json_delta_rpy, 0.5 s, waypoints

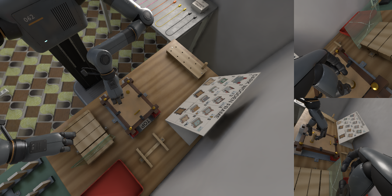R 541 -259 247, 1 1 -100, 49 87 1, 9, tips 17 28 108, 25 64 109, 6 44 75, -13 40 66. L 475 -1 118, -2 -2 -100, -97 25 2, 21, tips 17 -28 124, 25 -66 124, 6 -65 124, -13 -40 67. Base. Camera 751 -66 805, -22 26 -94, 68 73 4

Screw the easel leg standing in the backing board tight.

{"right": {"position": {"x": 0.2, "y": -0.2, "z": -0.2}, "thumb": {"thumb_x": -0.1, "thumb_y": 0.1, "thumb_z": 0.0}, "index": {"index_x": 0.2, "index_y": 0.0, "index_z": 0.0}, "middle": {"middle_x": 0.0, "middle_y": 0.0, "middle_z": 0.1}, "ring": {"ring_x": -0.2, "ring_y": 0.3, "ring_z": -0.2}}, "left": {"position": {"x": 0.0, "y": -1.2, "z": 0.3}, "rotation": {"roll": 0.2, "pitch": -0.4, "yaw": 24.9}, "thumb": {"thumb_x": 0.1, "thumb_y": 0.2, "thumb_z": 0.0}, "index": {"index_x": -0.3, "index_y": 0.7, "index_z": 0.0}, "middle": {"middle_x": 0.0, "middle_y": -0.1, "middle_z": 0.0}, "ring": {"ring_x": -0.3, "ring_y": -0.6, "ring_z": -0.7}}}
